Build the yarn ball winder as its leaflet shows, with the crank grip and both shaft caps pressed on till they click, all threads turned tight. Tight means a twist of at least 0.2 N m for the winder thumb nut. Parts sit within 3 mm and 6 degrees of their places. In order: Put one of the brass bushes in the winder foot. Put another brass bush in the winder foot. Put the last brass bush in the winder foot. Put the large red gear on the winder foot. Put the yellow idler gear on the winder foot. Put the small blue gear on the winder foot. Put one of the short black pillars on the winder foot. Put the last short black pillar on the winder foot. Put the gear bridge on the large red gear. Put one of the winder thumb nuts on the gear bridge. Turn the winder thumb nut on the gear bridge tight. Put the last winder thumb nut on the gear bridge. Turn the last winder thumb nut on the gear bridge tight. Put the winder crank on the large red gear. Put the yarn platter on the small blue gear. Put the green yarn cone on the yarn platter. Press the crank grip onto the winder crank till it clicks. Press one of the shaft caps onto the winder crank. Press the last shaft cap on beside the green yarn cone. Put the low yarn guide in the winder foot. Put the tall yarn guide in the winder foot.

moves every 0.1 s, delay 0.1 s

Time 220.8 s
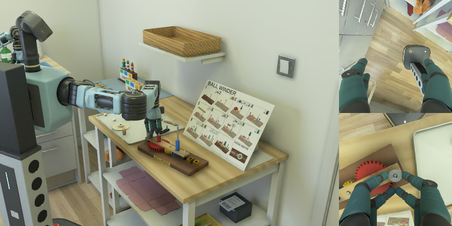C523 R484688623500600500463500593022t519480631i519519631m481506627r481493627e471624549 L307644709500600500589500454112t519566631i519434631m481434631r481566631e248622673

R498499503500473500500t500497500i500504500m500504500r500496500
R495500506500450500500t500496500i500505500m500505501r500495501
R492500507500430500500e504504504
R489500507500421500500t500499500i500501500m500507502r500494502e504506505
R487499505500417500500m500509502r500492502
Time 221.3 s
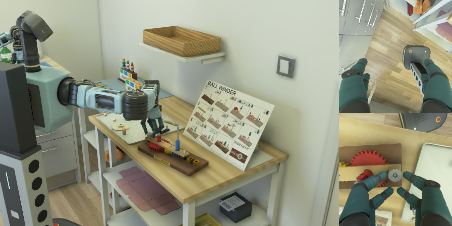C523 R482688625500600500424500565032t519476632i519524631m481511628r481487628e472624550 L307644709500600500589500454112t519566631i519434631m481434631r481566631e248622673

R487499502500415500500m500509502r500492502
R486499499500415500500m500507502r500493502
R486500497500415500500m500505502
R487499494500415500500m500503501
R489499492500415499500
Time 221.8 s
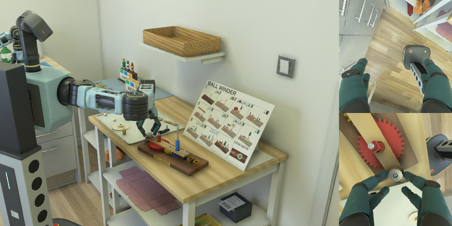C523 R477688626500600500408500462031t519476632i519523631m481521631r481478631e472625550 L307644709500600500589500454112t519566631i519434631m481434631r481566631e248622673

R491500489500414500500m500501500e493498489
R493500487500414500500t500501500m500501500r500499500e492500490
R496500486500415500500
R499500486500415500500
R502499486500415500500
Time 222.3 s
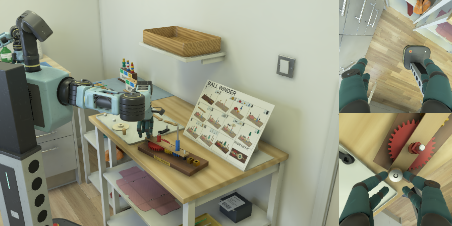C523 R475688622500600500493500400030t519477631i519523631m481523631r481477631e470624547 L307644709500600500589500454112t519566631i519434631m481434631r481566631e248622673

R505499487500414500500
R507499488500414499500e492497492
R509500490500419499500e494499494
R507500493500439499500
hold
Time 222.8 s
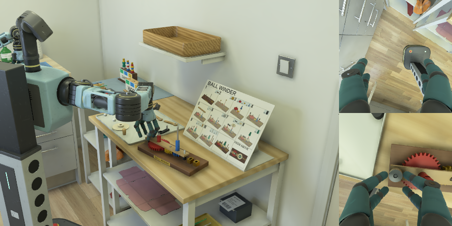C523 R477688618500600500585500448030t519477631i519523631m481523631r481477631e466622543 L307644709500600500589500454112t519566631i519434631m481434631r481566631e248622673

R502500498
hold
hold
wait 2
R499499499500503500500t500506500i500495500m500495500r500505500
R498499500500509500500
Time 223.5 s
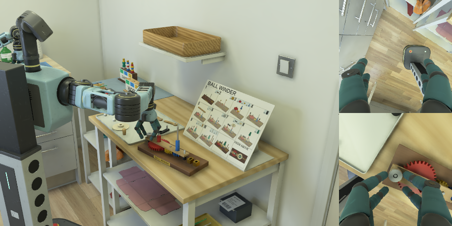C523 R478688617500600500595500468030t519477631i519523631m481523631r481477631e466622542 L307644709500600500589500454112t519566631i519434631m481434631r481566631e248622673

R495499502500529500500i500495500m500495500
R493500504500552500500t500507498i500492498m500493498r500507498
R492500507500570500500t500517493i500475490m500478491r500521491
R492500509501579500500t500524488i500466481m500469482r500530483e507505509
R494500511501583500500t500519491i500472486m500480489r500519490
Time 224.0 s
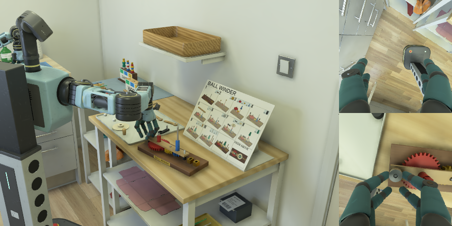C523 R476688618500600500574500432022t519482631i519520631m481512629r481488629e467622543 L307644709500600500589500454112t519566631i519434631m481434631r481566631e248622673

R496499512501584500500t500515494i500477490m500493496r500507497
R499499512501585501500t500512496i500481492m500496499r500504499
R502499512501585500500t500511496i500482493m500498499r500502499
R504499512501585500500t500510496i500483493m500498499r500502499
R507499510501585500500t500509497i500484494m500499499r500501500
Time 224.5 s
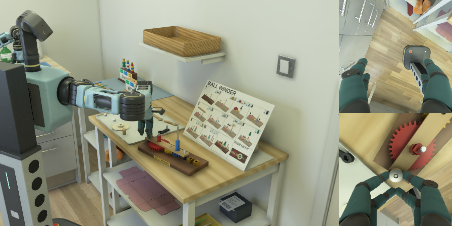C523 R475688623500600500475500403021t519482631i519520631m481506627r481493627e470624547 L307644709500600500589500454112t519566631i519434631m481434631r481566631e248622672

R509499508501584500500i500485495r500501500e506504509
R510499506501585500500e505505507
R511499504500584500500i500484494e504506505
R512500501500585500500
R512499498501585500500
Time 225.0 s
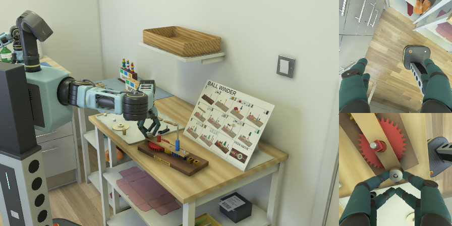C523 R479688626500600500402500479022t519482631i519520631m481507627r481493627e472625550 L307644709500600500589500454112t519566631i519434631m481434631r481566631e248622673

R511499495501585500500
R510499492501585500500
R508500491500581500500
R506499493500560500500t500511496i500484494m500497499r500503499
R503499495500536500500
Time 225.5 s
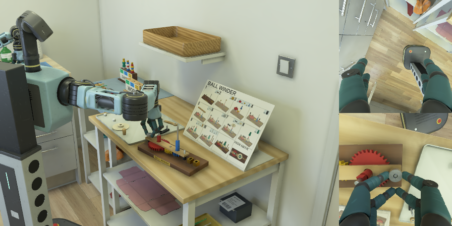C523 R483688624500600500444500583022t519481631i519519631m481507627r481493627e471624549 L307644709500600500589500454112t519566631i519434631m481434631r481566631e248622673

R501499498t500512496
hold
hold
Rt500511496
Rt500509497i500488496m500498499r500502499
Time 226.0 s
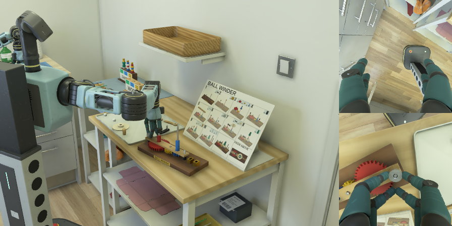C523 R484688623500600500463500593021t519481631i519519631m481506627r481493627e471624549 L307644709500600500589500454112t519566631i519434631m481434631r481566631e248622673

R500499500500499500500t500503499i500496499m500499500r500501500
R499499501500494500500t500499500i500501500m500501500r500499500
R497499504500473500500t500497500i500503500m500503500r500497500
R495500507500450500500t500496500i500504500m500505500r500495500
R492500508500431500500m500504500r500496500
R490500507500421500500i500501500e504503505
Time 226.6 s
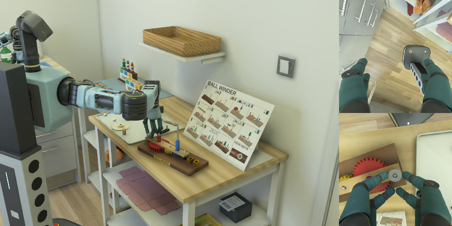C523 R483688624500600500438500579029t519477631i519522631m481510627r481490627e472624550 L307644709500600500589500454112t519566631i519434631m481434631r481566631e248622673

R488500505500417500500t500501500m500507502r500493502e503505503
R487499502500415499500t500501500m500509503r500491503
R486499499500415499500m500509503r500491503
R486499496500415499500m500507502r500494502
R487500494499415500500r500496501
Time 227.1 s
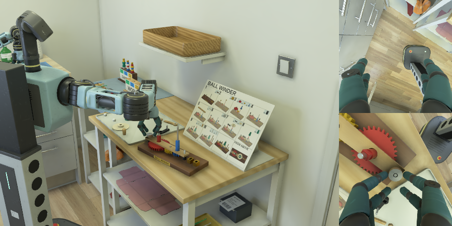C523 R479688626500600500400500494030t519477631i519523631m481518629r481481630e472625551 L307644709500600500589500454112t519566631i519434631m481434631r481566631e248622673

R489500491499414500500
R491500489499414500500
R493499487500415500500m500501501e491498487
R496499486500415500500e490499486
R498499486500415500500
